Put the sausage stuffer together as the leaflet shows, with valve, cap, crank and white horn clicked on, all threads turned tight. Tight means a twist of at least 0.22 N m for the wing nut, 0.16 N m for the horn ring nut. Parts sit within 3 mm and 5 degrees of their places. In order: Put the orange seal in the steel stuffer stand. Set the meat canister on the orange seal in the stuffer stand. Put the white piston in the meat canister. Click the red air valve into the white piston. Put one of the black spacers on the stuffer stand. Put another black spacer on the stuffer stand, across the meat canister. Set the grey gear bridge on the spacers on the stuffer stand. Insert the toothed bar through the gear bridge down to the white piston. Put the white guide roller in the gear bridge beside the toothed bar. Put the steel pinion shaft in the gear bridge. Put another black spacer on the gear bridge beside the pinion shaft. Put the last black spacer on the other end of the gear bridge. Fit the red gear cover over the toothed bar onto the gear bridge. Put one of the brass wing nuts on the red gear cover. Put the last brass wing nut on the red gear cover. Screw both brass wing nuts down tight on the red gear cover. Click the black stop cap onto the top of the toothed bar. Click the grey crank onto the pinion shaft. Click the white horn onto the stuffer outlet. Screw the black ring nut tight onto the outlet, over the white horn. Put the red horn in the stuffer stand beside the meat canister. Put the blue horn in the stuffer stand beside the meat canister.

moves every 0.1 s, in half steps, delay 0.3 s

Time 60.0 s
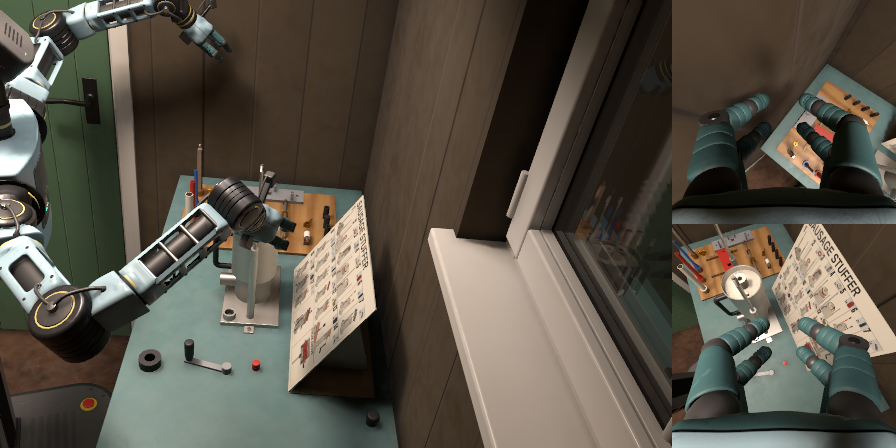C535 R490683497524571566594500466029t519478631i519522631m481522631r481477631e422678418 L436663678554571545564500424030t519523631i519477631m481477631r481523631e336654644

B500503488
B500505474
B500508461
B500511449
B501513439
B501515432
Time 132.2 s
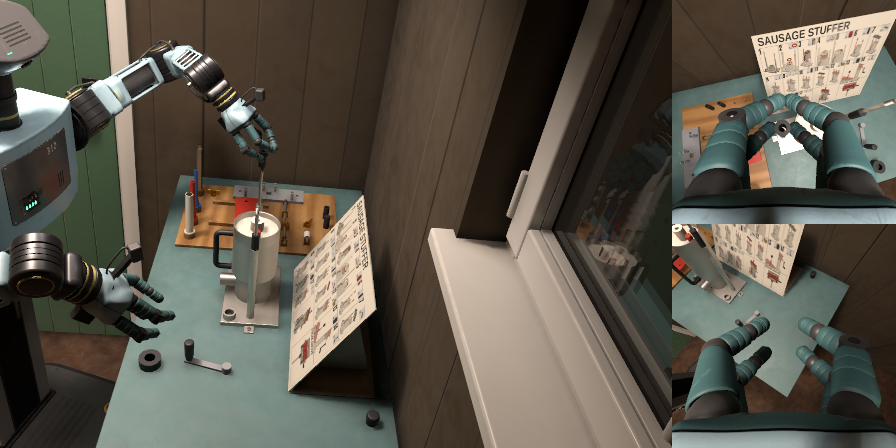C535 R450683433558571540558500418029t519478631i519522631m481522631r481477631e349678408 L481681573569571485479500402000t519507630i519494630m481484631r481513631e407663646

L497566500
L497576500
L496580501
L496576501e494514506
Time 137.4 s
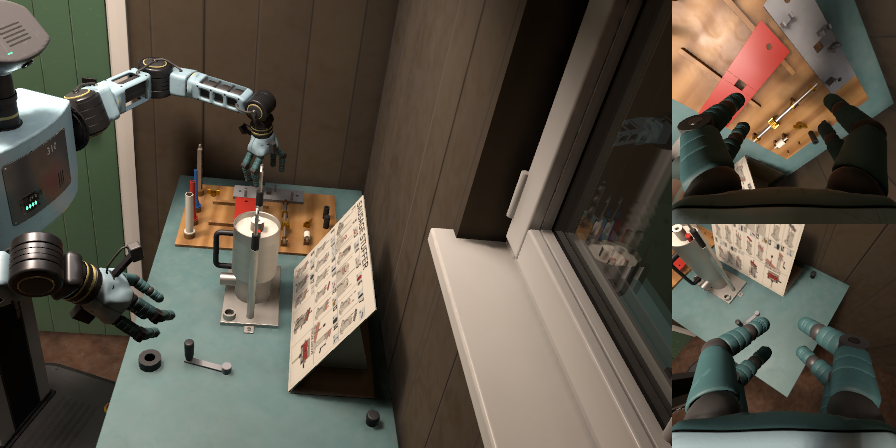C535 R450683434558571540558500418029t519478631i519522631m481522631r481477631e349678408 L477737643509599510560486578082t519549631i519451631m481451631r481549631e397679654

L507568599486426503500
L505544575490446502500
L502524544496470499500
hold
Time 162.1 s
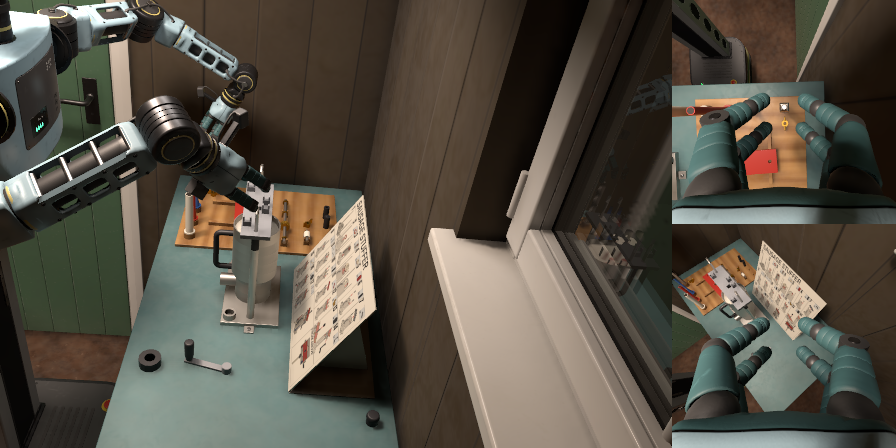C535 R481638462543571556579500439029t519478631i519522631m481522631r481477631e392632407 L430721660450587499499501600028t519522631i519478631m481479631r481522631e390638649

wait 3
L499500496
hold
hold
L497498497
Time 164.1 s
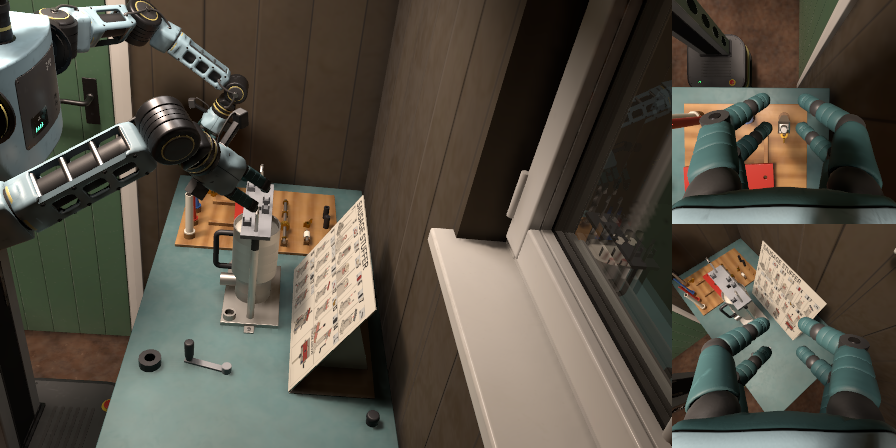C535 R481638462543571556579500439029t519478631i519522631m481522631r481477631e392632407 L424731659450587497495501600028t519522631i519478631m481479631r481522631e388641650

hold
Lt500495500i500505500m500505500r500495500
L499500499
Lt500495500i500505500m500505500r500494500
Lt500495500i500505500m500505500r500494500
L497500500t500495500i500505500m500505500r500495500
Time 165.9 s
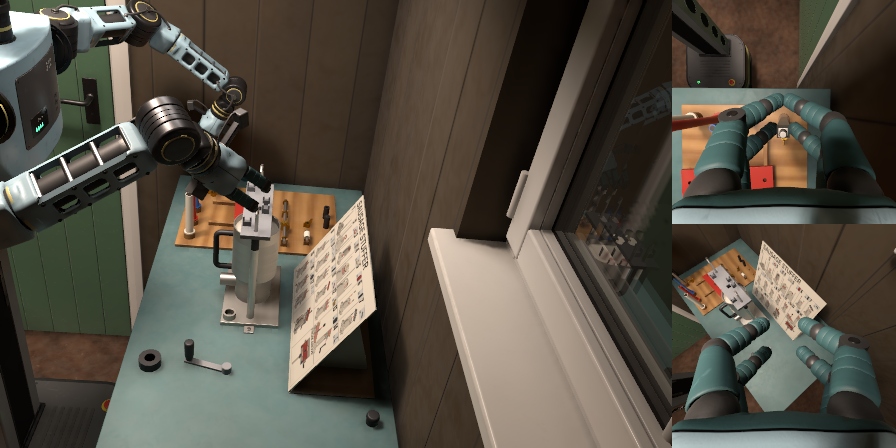C535 R481639462543571556579500439029t519478631i519522631m481522631r481477631e392632407 L423732659450587497495501600000t519505630i519494631m481486631r481512631e388641650

hold
Lt500499500m500508499r500491497
Lm500518492r500484492
Lt500498500i500503499
hold
hold
hold
Lm500516493
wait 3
L499488499e503490500
L499476499
L499460499
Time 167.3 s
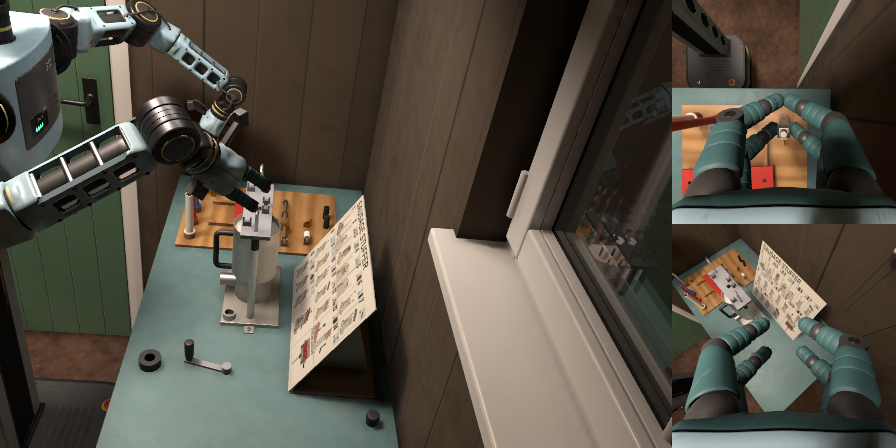C535 R481639462543571556579500439029t519478631i519522631m481522631r481477631e392632407 L423732659450587497495501600000t519506630i519493630m481488631r481512631e388641650

L499452499
L497460500
hold
hold
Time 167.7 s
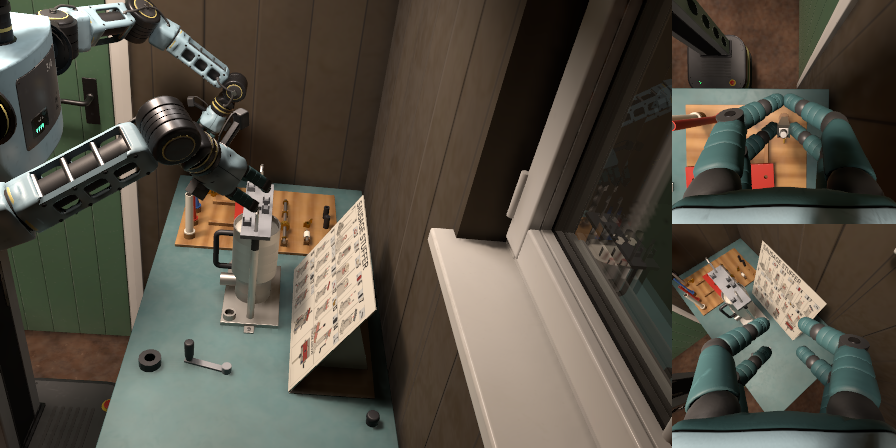C535 R481639462543571556579500439029t519478631i519522631m481522631r481477631e393633407 L423728659450587497495501600000t519506630i519493630m481488631r481512631e387639650

L499496499
hold
hold
L520486477496518496500
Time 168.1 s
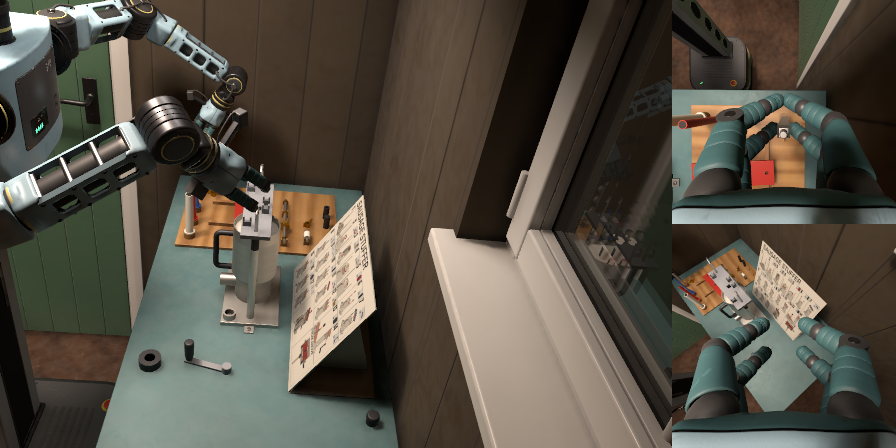C535 R481638462543571556579500439029t519478631i519522631m481522631r481477631e393633407 L423725659450587497495501600000t519506630i519493630m481488631r481512631e385638651

L542472457491540489500
L560454430487562485500
L566440416484576482500
L563430405484584482500
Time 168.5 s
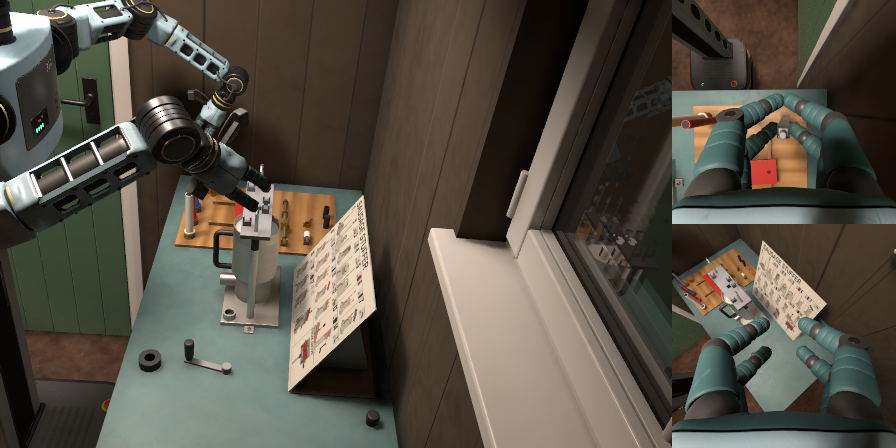C535 R481638462543571556579500439029t519478631i519522631m481522631r481477631e393633407 L425724658451587498500502600000t519506630i519493630m481488631r481512631e385637651

L558422400484586482500
L553418398484588482500
L550416398486588483500e518468490
L547416395487588485500e525466486
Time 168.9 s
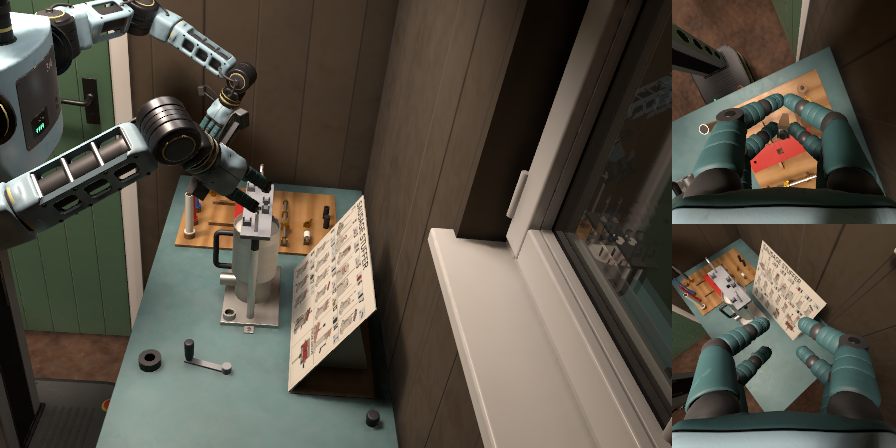C535 R481639462543571556579500439029t519478631i519522631m481522631r481477631e393633407 L436715644462592510542508590000t519506630i519493630m481487631r481512631e387634651

L546414393489588486500e534466480
L546414393490590487500e538468476
L546414393493590487500e542468471
L544414392496590487500e542466468
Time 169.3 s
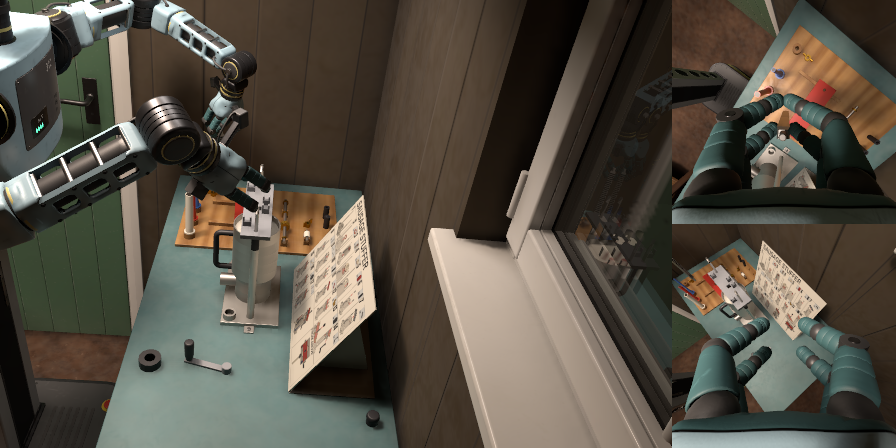C535 R481639462543571556579500439029t519478631i519522631m481522631r481477631e393633407 L446701627479596518582507557000t519506630i519493630m481487631r481512631e389630649

L544414392497588489500e545462463
L544416389498588487500e546464459
L547416389501590487500e546460453
L547418386503590486500e546462450
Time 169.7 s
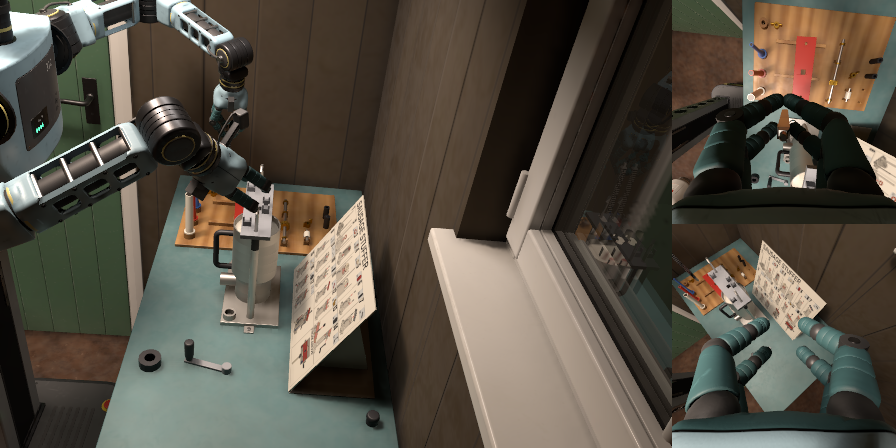C535 R481639462543571556579500439029t519478631i519522631m481522631r481477631e393632407 L454687610496598522600502508000t519506630i519493630m481487631r481512631e396624645

L547420389506590486500e545462446
L548422388508590486500e543464442
L551426388510588484500e542466437
L553432386511588483500
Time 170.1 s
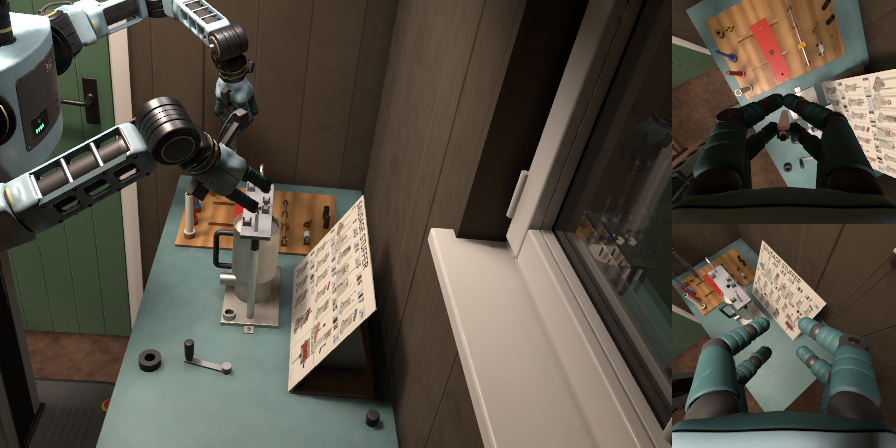C535 R481639462543571556579500439029t519478631i519522631m481522631r481477631e393633407 L463673591514597521590496457000t519506630i519493630m481487631r481512631e403617638

L554438388514586480500
L553450392517584480500
L550464400517580480500
L543490419515566481500
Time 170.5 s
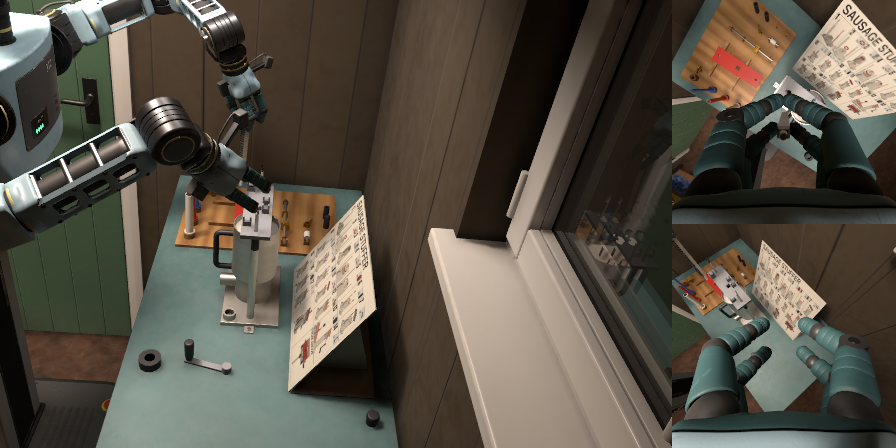C535 R481639462543571556579500439029t519478631i519522631m481522631r481477631e393633407 L473661572531594515557494418000t519506630i519493630m481487631r481512631e411611628

L532516442513550484500
L518540467507532490500
L507552487
L501542499
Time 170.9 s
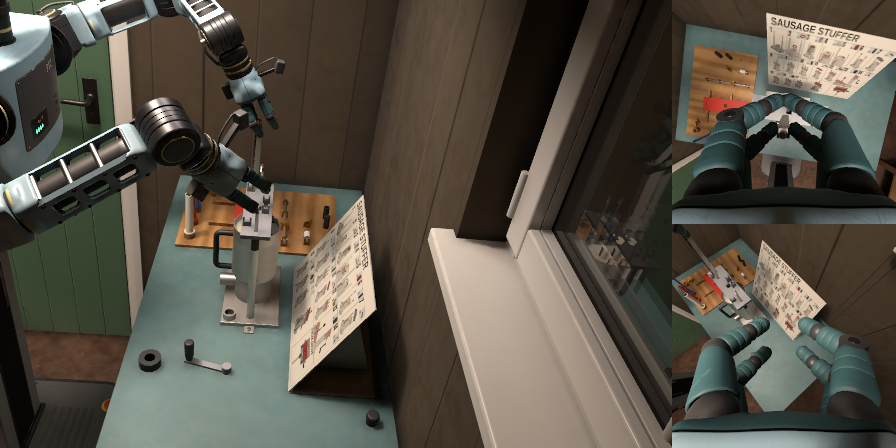C535 R481639462543571556579500439029t519478631i519522631m481522631r481477631e392633407 L481657555545589508517500401000t519506630i519493630m481487631r481512631e416609618

L497524503
L497508503
hold
hold
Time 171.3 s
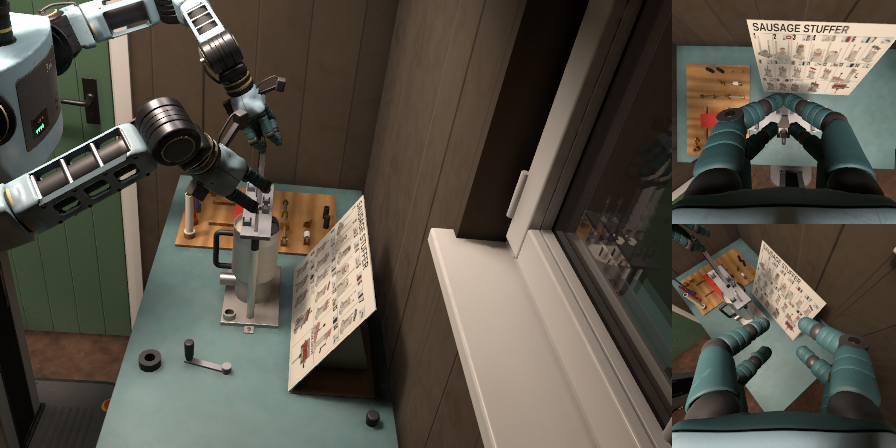C535 R481639462543571556579500439029t519478631i519522631m481522631r481477631e392633407 L484664552549587505507502400000t519506630i519493630m481487631r481512631e418612616

hold
hold
hold
L496498507
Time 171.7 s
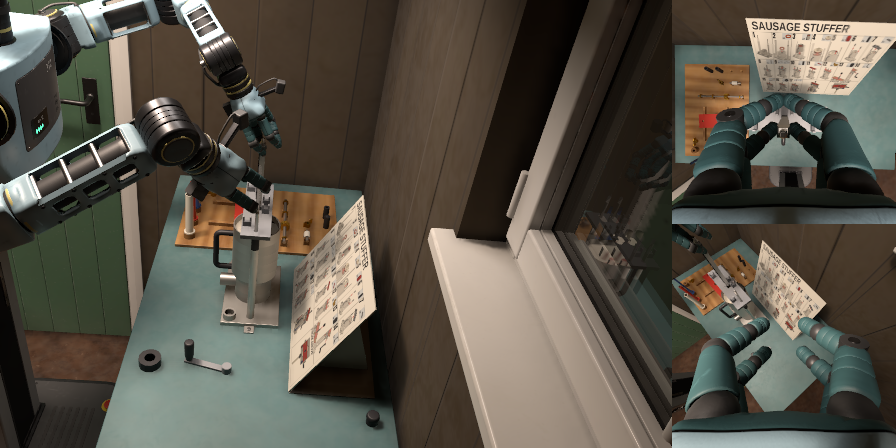C535 R481639462543571556579500439029t519478631i519522631m481522631r481477631e392633407 L484665552549587505507502400000t519506630i519493630m481487631r481512631e418613616

hold
hold
hold
hold
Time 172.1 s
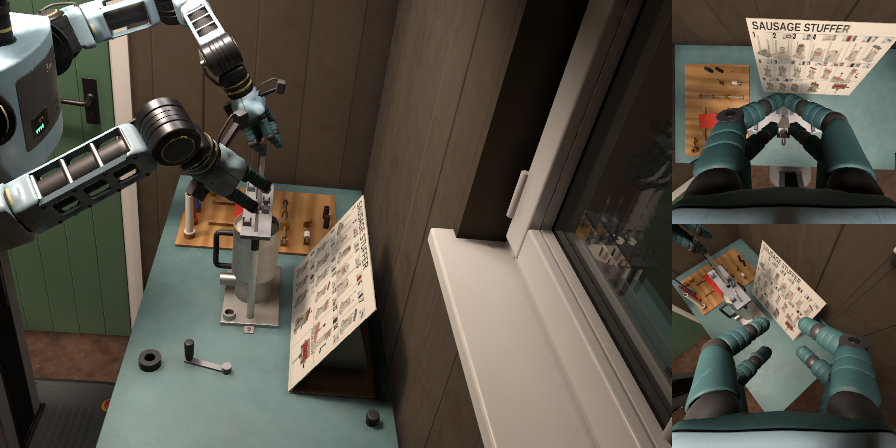C535 R481639462543571556579500439029t519478631i519522631m481522631r481477631e392633407 L484665552549587505507502400000t519506630i519493630m481487631r481512631e418613616

hold
L497500500
L497508500501502499500
L497516500
L496522501
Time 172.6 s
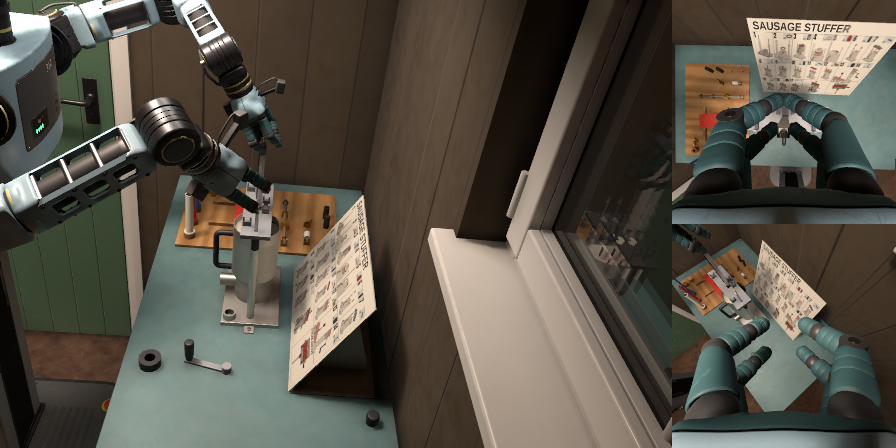C535 R481639462543571556579500439029t519478631i519522631m481522631r481477631e392633407 L484665553549587505507502400000t519506630i519493630m481487631r481512631e418613617

L496524501500500500500
L497524503
L497524503
hold
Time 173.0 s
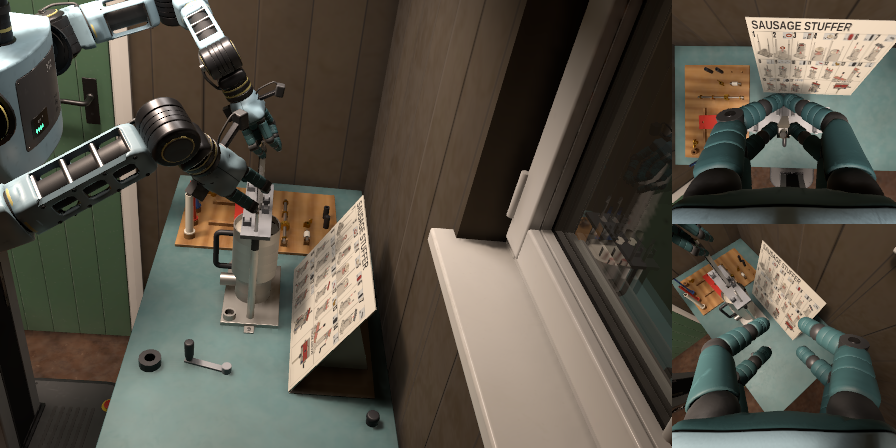C535 R481639462543571556579500439029t519478631i519522631m481522631r481477631e392633407 L484667552549587505506502400000t519506630i519493630m481487631r481512631e419614616

L496508501
hold
hold
hold
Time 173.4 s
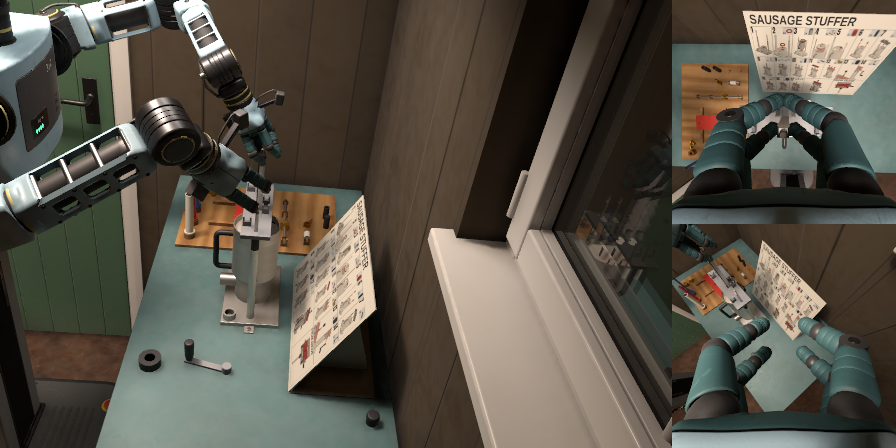C535 R481639462543571556579500439029t519478631i519522631m481522631r481477631e392633407 L484671552549587505506503400000t519506630i519493630m481487631r481512631e419615616

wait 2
L496518501e501502499
L496538501
L496544501
L494538503
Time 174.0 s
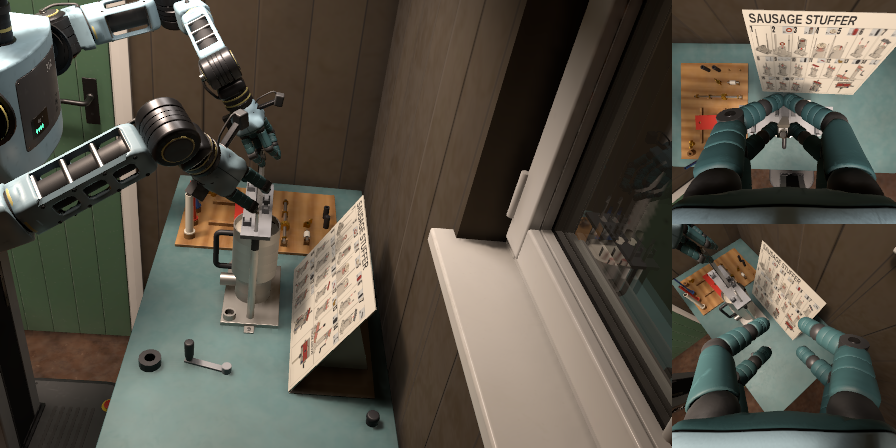C535 R481639462543571556579500439029t519478631i519522631m481522631r481477631e392633407 L484672552549587505506502400000t519506630i519493630m481487631r481512631e419616616

L496522501
hold
hold
hold
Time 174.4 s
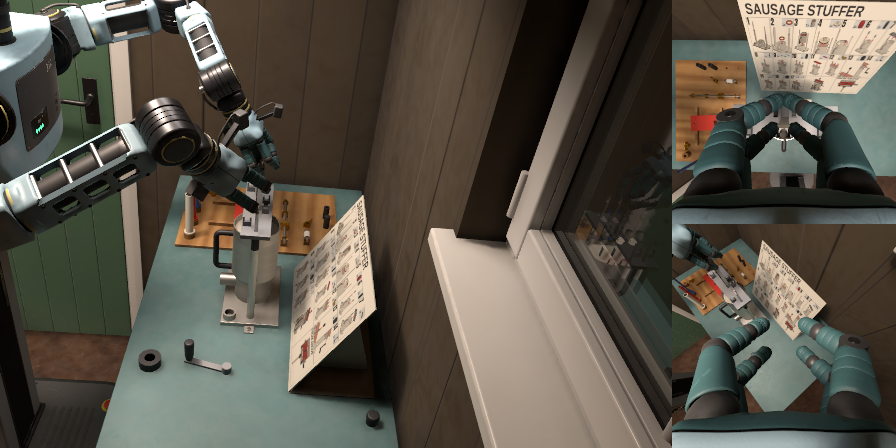C535 R481639462543571556579500439029t519478631i519522631m481522631r481477631e392633407 L484679552549587505506503400000t519506630i519493630m481487631r481512631e420617616

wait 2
L497500503t500499500i500502500m500508497r500492497
Lt500499500i500499500m500499500r500501500
L497498503t500502500i500498500m500498500r500502500
Lt500505500i500496500m500496500r500504500
Lt500513500i500489500m500490500r500510500
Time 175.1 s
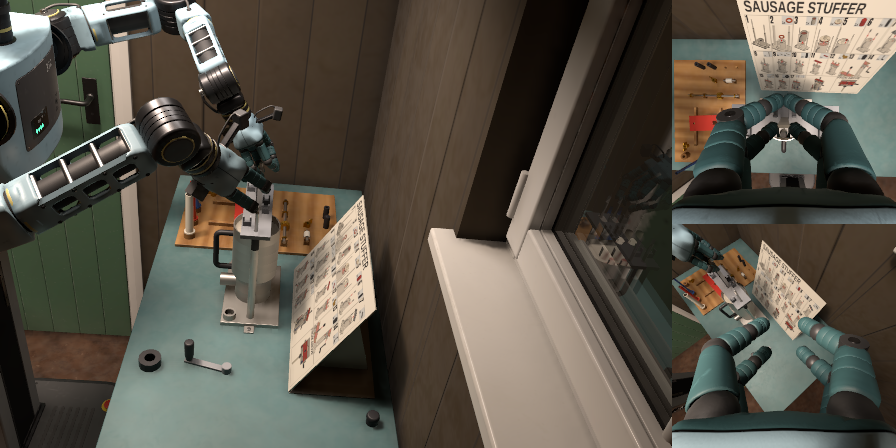C535 R481639462543571556579500439029t519478631i519522631m481522631r481477631e392633407 L484680552549587505506503400000t519506631i519493631m481487631r481513631e420618616

Lt500524500i500478500m500479499r500522500
Lt500529500i500471500m500474499r500527500
Lt500522500i500477500m500482500r500518500
Lm500490500
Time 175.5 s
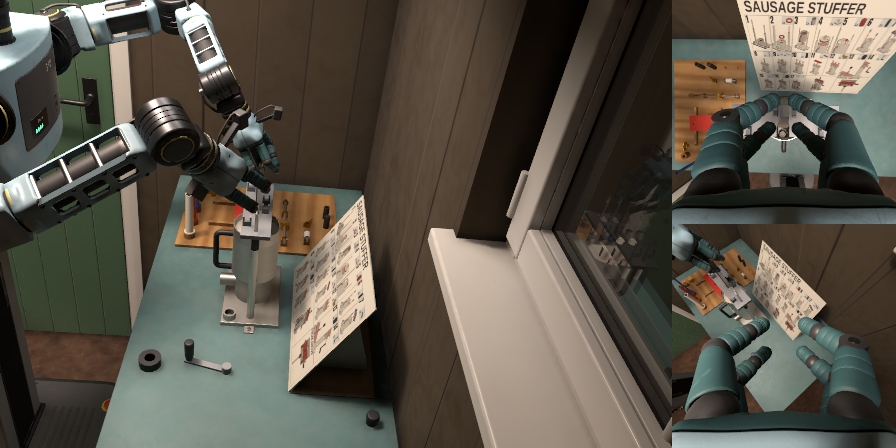C535 R481639462543571556579500439029t519478631i519522631m481522631r481477631e392633407 L483680552549587505506502400013t519515631i519486631m481480632r481519631e420618616

hold
hold
hold
Li500499500
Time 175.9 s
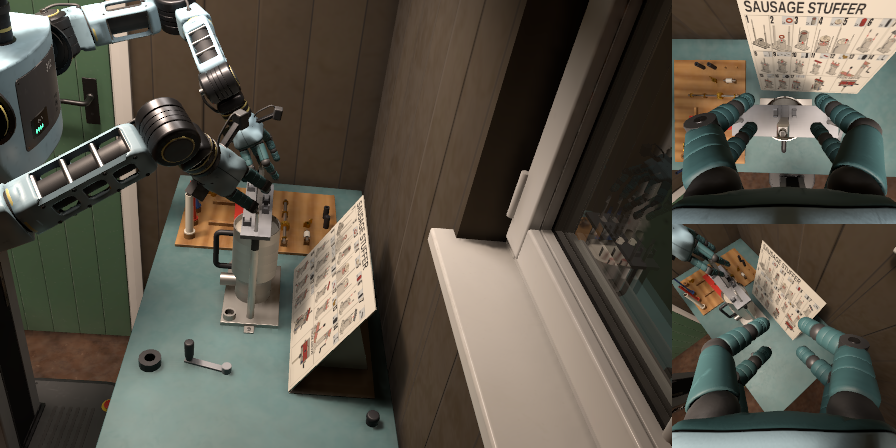C535 R481639462543571556579500439029t519478631i519522631m481522631r481477631e392633407 L484680552549587505506502400063t519540631i519461631m481460631r481540631e420618616

hold
L497486503
L497460503
L499440507
L503430514
L510442530
L523462551501500499500
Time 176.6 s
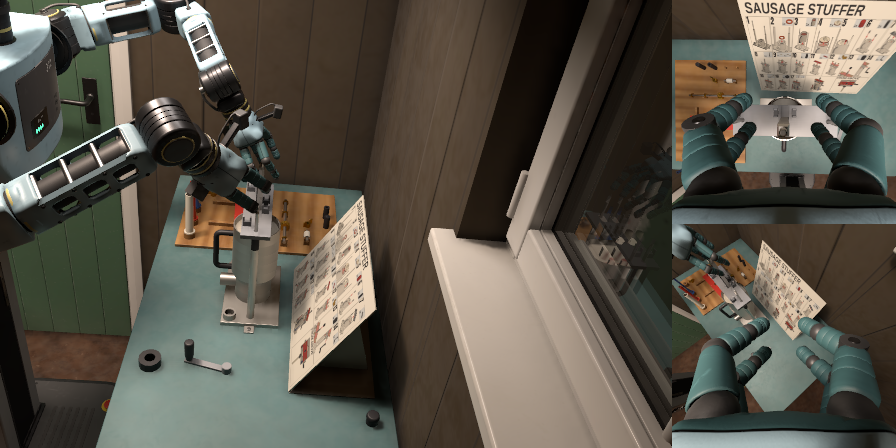C535 R481639462543571556579500439029t519478631i519522631m481522631r481477631e392633407 L483678552549587505506503400065t519541631i519459631m481459631r481540631e420617616

L535496579501500496500
L546526607500498492500
L551552625500500489500
L552566635498500487500e465538564
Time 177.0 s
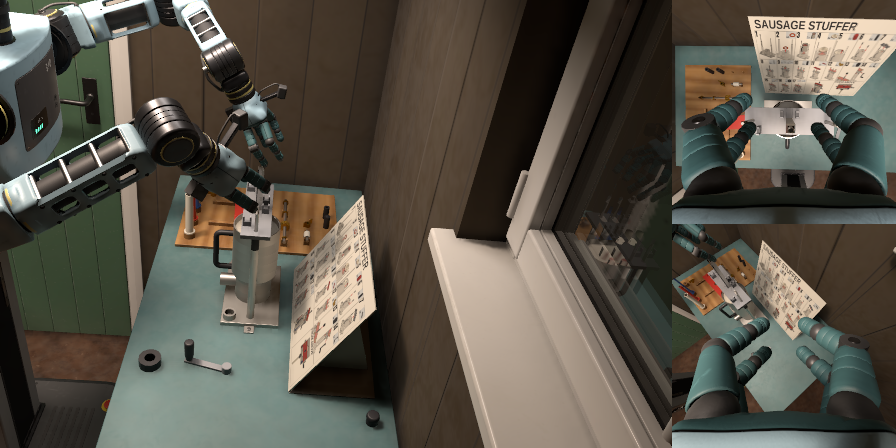C535 R481639462543571556579500439029t519478631i519522631m481522631r481477631e392633407 L485668556549587505506503400065t519541631i519459631m481459631r481540631e418614618

L551572639498500484500
L550572641498500484500
L548570642498502484500
L545568642500502486500
